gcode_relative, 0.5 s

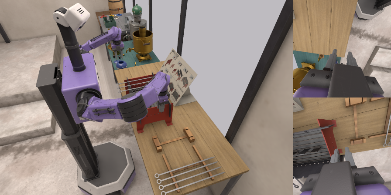R 445 -192 221, 1 1 -100, -1 -100 -1, 21. L 324 473 232, 0 0 -100, -100 1 0, 35. Base. Camera 163 -889 991, 20 71 -67, 95 -30 -3

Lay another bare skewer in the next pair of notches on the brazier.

T1 G91 G1 X14.3 Y-108.7 Z-56.8 A0.0 B0.0 C0.6 S20.9
